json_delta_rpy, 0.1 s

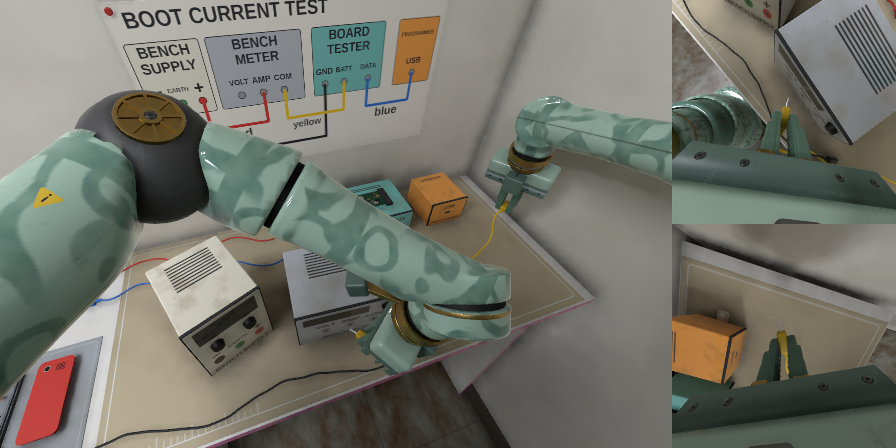R 602 -418 931, 11 -14 -98, -72 -69 2, 11. L 337 -76 929, 24 33 -91, 79 -61 -1, 11. Base. Head -5 46. Camera 145 -8 1379, 69 -6 -72, -9 -100 0

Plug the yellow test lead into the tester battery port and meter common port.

{"right": {"position": {"x": 0.1, "y": 4.0, "z": 7.2}, "rotation": {"roll": 0.0, "pitch": 0.0, "yaw": 1.4}, "grip": 0.00}, "left": {"position": {"x": -0.5, "y": -3.8, "z": 6.3}, "rotation": {"roll": 0.0, "pitch": 0.0, "yaw": -3.9}, "grip": 0.00}}
